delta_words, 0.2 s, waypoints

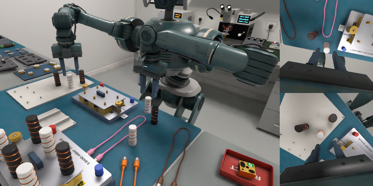R -289 333 765, 0 100 0, 97 0 23, 42. L 40 339 613, 0 100 0, -76 0 65, 42. Base. Camera 430, 1 49 87, 100 -3 0

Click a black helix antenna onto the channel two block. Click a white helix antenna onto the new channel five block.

R left 18 down 1 away 10 ccw 27 L right 0
